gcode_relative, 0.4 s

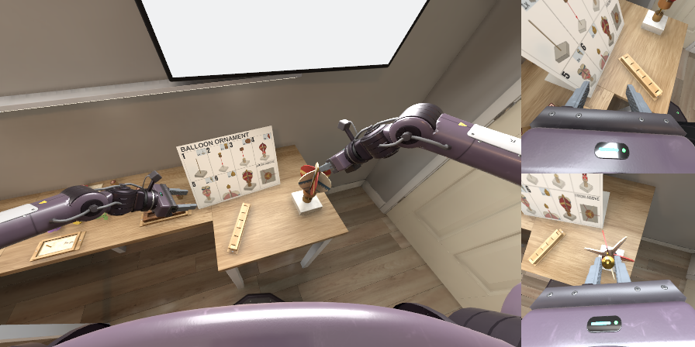R 537 -256 280, 42 28 -87, 55 -84 0, 23. L 491 247 177, 41 -59 -69, -82 -57 0, 68. Base. Camera 133 -4 733, 65 -3 -76, -5 -100 0

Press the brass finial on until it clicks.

T1 G91 G1 X0.1 Y-1.4 Z-0.3 A0.0 B0.0 C0.0 S1.2
